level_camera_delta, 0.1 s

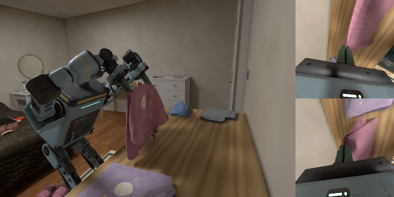R -100 149 794, 56 78 -26, -71 62 33, 4. L 0 146 998, 57 78 -25, -71 62 32, 3. Base. Camera 1333, -1 24 97, 100 4 0

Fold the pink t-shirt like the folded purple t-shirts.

R500500500500500500496 L500500500500500500497 B482529500
